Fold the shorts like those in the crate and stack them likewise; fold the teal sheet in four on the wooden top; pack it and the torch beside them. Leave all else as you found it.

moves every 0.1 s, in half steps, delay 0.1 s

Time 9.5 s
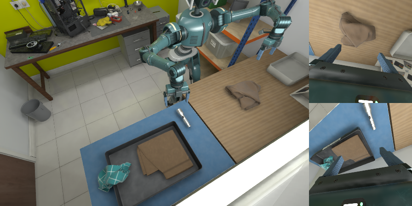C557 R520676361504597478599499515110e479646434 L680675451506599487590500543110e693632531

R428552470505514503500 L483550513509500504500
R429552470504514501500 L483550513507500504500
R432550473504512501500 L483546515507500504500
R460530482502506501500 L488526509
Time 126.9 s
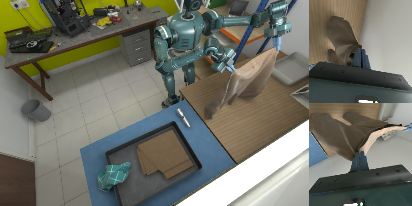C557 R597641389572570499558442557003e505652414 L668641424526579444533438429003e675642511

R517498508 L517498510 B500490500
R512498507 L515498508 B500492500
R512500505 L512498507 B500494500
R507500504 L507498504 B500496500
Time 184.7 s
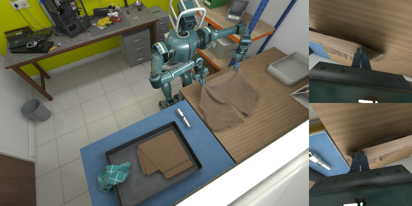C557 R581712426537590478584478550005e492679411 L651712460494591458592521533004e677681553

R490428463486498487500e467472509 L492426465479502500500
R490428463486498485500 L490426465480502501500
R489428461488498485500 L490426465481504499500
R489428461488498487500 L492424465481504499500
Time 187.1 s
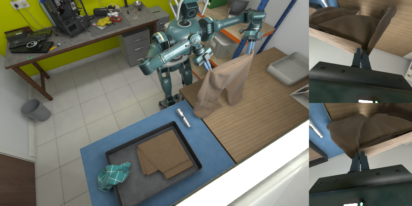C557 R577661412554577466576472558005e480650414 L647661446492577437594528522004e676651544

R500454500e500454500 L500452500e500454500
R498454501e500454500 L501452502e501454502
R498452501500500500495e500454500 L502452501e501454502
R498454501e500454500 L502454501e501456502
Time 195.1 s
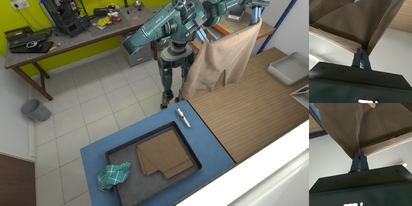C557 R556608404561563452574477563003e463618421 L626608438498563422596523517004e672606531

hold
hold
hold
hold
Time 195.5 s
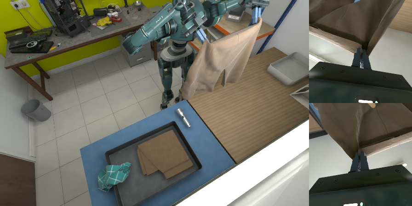C557 R556608404561563452574477563003e463618421 L626608438498563422596523517004e672606531

hold
hold
hold
hold
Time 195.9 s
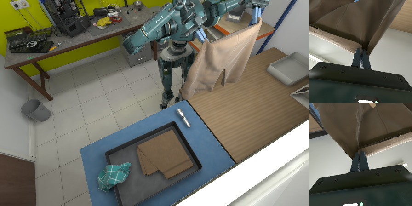C557 R556608404561563452574477563003e463618421 L626608438498563422596523517004e672606531

hold
hold
hold
hold
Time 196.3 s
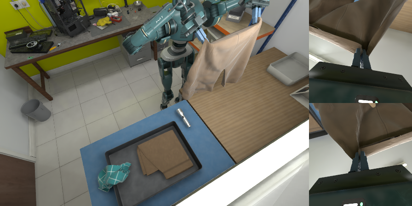C557 R556608404561563452574477563003e463618421 L626608438498563422596523517004e672606531

hold
hold
hold
hold
hold
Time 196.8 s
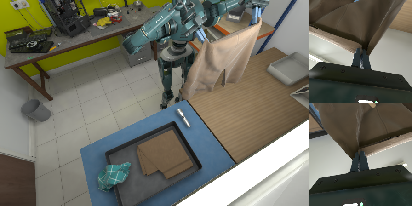C557 R556608404561563452574477563003e463618421 L626608438498563422596523517004e672606531

hold
hold
hold
hold
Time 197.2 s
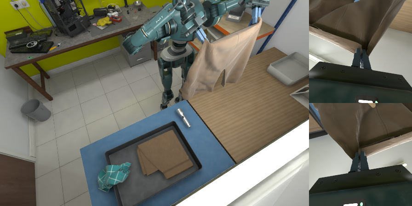C557 R556608404561563452574477563003e463618421 L626608438498563422596523517004e672606531

hold
R498508499511502509500 L502508499513498503500
R499516498524504518500 L502516499529496507500
R499520498529504521500 L504520499536496509500
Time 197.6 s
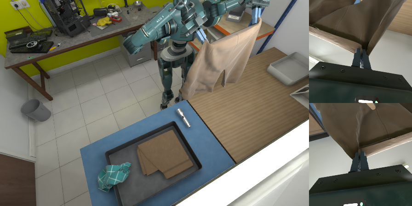C557 R556609404558568455576476561003e464618421 L626609438498568426595524519004e671605530

R499520498529504521500 L502522499536496509500
R498518499529504521500e533480493 L501520502536496509500
R496518499529504523500e534478495 L501518502536496509500
R496516501529504523500e536482494 L501518502538496508500
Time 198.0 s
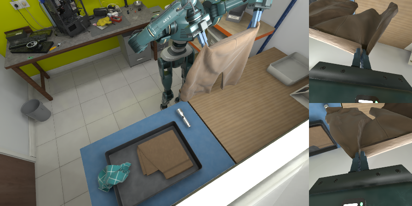C557 R556613404545584470581476554003e471614418 L626613438494584446593524528004e668602523

R498516501529504523500e534480497 L502518501538496508500
R498518501529506523500e529476500 L502518501536496509500
R498516501527506522500e526472503 L501516502533496508500
R498508499516504514500e516482504 L501510504522498504500
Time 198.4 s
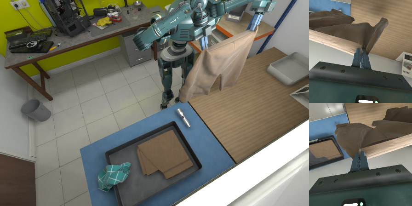C557 R556617404530595489586478547003e478610418 L626617437489594469590522537004e664599514

R498502499
R496500501
hold
hold
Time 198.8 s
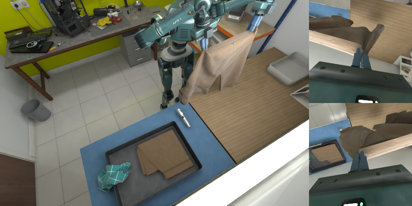C557 R556618404527596493587479545003e480608418 L626617438488596475590521538004e663599511

hold
hold
hold
hold
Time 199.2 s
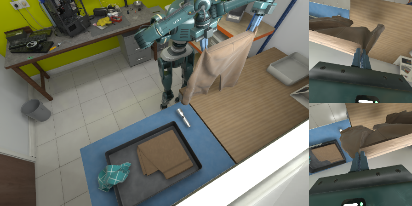C557 R556618404527596493587479545003e480608418 L626617438488596475590521538004e663599511

hold
hold
hold
hold
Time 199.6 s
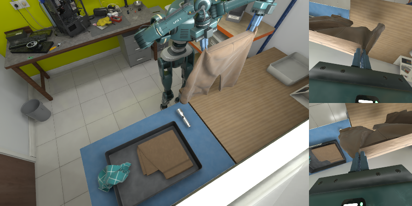C557 R556618404527596493587479545003e480608418 L626617438488596475590521538004e663599511

hold
hold
hold
hold
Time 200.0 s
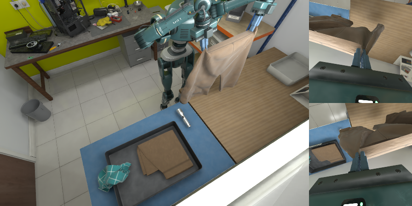C557 R556618404527596493587479545003e480608418 L626617438488596475590521538004e663599511

hold
hold
hold
hold
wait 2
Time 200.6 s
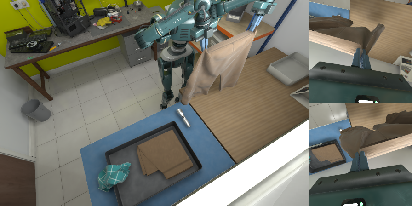C557 R556618404527596493587479545003e480608418 L626617438488596475590521538004e663599511

hold
hold
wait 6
R537504469488500495500e513484503 L540504472488498493500e506502507
R575508440474500488500e534482501 L580508443475498486500e513512511
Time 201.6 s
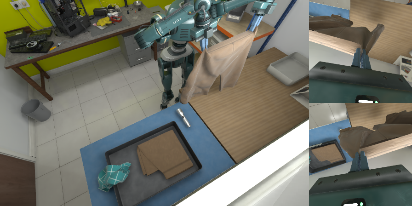C557 R557618404527596492587479545003e480608418 L627618437488596474590521538004e663599511

R594510427467502486500e545490496 L601512429469498484500e517522510
R596512426467502486500e551504490 L601510429467498484500e517526508
R591510425465500485500e555512487 L597508430467498484500e517526508
R590506428465500485500 L597506430466498482500e516526504
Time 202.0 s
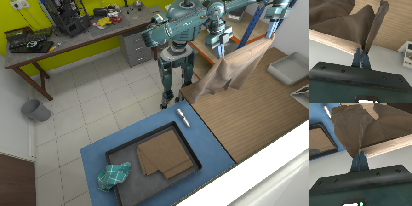C557 R577620389536589472585481550003e489606417 L647620423498589454592520534004e666603513

R592506427465502485500 L599506429466498482500e515528500
R592508427467502484500 L599508431469498484500e512528497
R588514426469498484500 L595514430469498484500e509528495
R583520425469496486500 L591520430470496481500e507530488
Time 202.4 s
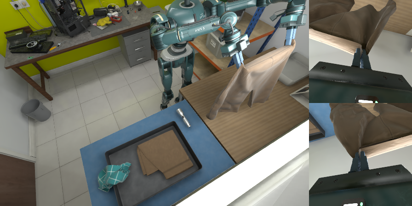C557 R596622374546575453583484554003e501608416 L666622408507575435594517530004e669609513

R579524426469496486500 L587522431472494481500
R579522426469496486500 L587522433472494483500
R580522428471496485500 L587522433472494483500
R580522428471498485500 L587522433472494483500
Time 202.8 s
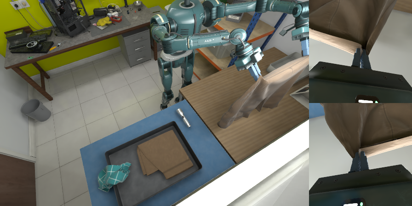C557 R614626359555559441579487560003e513615415 L684627393517560422595511529004e670615509

R579524426469498486500 L587522433471494483500
R573524432472496487500 L583524438473494485500e483534455
R545538459483498492500 L556538462485494490500
R514550484e513524503 L523550487
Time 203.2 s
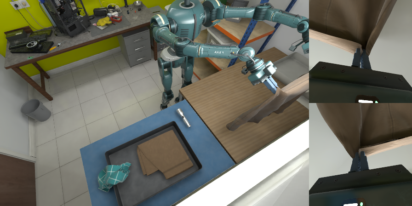C557 R630632345561542433576491564003e530623419 L700632379525542413595507530004e667623499

R496556495500502500500e496522493 L506556500502498499500
R490558503505502503500e487520491 L500558508504500501500
R480558532512502507500e462510481 L487558537512500505500
R464556564517506510500e441498475 L473556569519500509500
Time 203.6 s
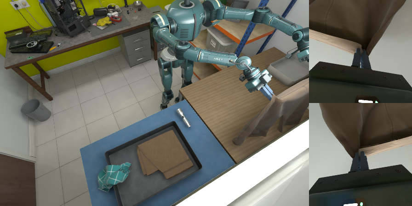C557 R630644346561544434576490564003e532628418 L700645379524544414595507530004e668628499

R454550583520508511500 L464548589522502511500
R453548587522508513500 L461548592522502513500
R454552583525508514500 L464552587522502513500
R456556581523506515500 L463554585524502510500e517502564
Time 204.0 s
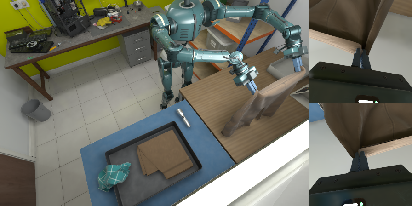C557 R622655363554558439580487559003e520628414 L692655397519559421595511530004e674629513

R457562576522504513500 L464562580522502511500e513502556
R459568571520504511500 L469568575520500511500
R462572566519502509500e478514494 L471574570519500509500
R464576566519502509500 L471576570521500509500
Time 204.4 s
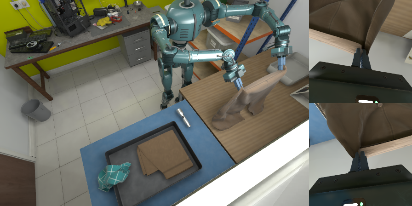C557 R615668379548570448582485555003e513630412 L684668413513571430594514531004e677630525

R462574566520502511500 L471574570519500509500
R463574568520502511500 L470572571519500509500
R464572566519502509500 L471574570519500509500
R464572566519502509500 L471574570519500509500e500506531
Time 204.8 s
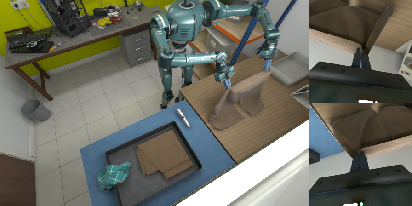C557 R608684393543580458583482553003e509635411 L678684427507580440593516532004e678634534

R462572566518500512500 L471574570520500511500e500508531
R461572569518500512500 L470572571520500511500
R463572568520502511500 L470574571519500509500
R466568563519502509500e494528502 L472568566519500507500
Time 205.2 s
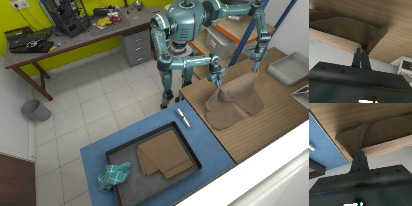C557 R601699408538587470584481551003e506641410 L671699441500587451592519534004e678636541

R476544540512502507500e496516501 L483542544514500505500
Re498506501 L495516518
hold
hold
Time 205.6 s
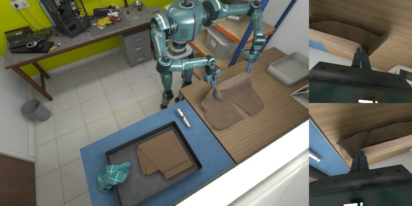C557 R598706415535591476585480549003e505646411 L667706448497591458592519535004e678638544

hold
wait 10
R495506504 L502504508
R484528525505500505500 L491528529507498502500
R472552549512502507500 L479552551512498507500
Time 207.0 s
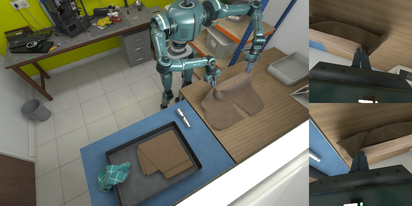C557 R597706415535591476585480549003e505646411 L667706449497591458592519535004e678638544

R465562561515502508500e495528504 L474564563516500506500
R464566564515502508500 L471566568516500506500
R465566561515500508500 L470566566517498508500
R466564563515500508500 L472566566517498508500
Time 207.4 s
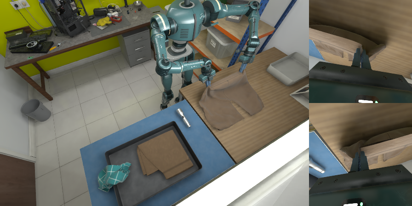C557 R592718427531594485586479547003e504652411 L662718460492594466591520536004e678640548

R464564564515502510500 L472566566516500506500
R464564566515502510500e498536509 L471566568518500505500
R466564563515500508500e499536511 L470564566518500505500
R466564563515500508500e497538513 L470564566517498508500
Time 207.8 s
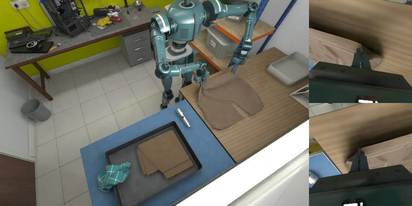C557 R585732440526597495587479545003e504660413 L655732474487597477590521539004e677643551

R466558559513502511500e502536514 L475558561514498505500
R471552552509502510500 L477552554513500501500
R471550547507500511500 L479550551512500499500
R475544544507500509500 L482546547512498499500
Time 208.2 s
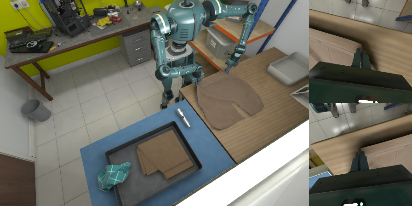C557 R579744452520598504588480543003e504668416 L649744486484598487589520541004e677645551

R481528528504502507500 L490530532
L498512515
hold
R496502501
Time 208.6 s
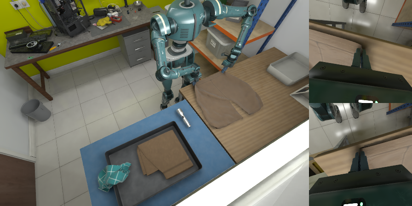C557 R576750458517598507589482542003e505672418 L646750492484598491589518542004e677647550

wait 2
L503500503
R496504499 L501504504
R496508501 L501514502e503500487
R491508498501500502530 L505516503502500499529
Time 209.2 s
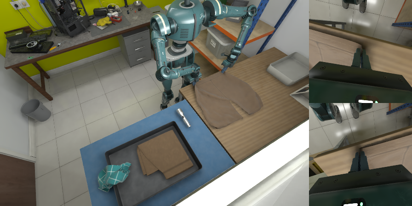C557 R576750458516598507589482542003e505673418 L646751492484598492589518542004e677647550

R482502495 L517506508
R482498495 L517500508
R489498499 L509498504
hold
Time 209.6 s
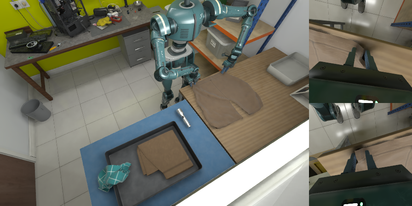C557 R573751457516598507589483542033e503673418 L649752494484598492589518543032e677647550

L500500500
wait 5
R502502499
hold
hold
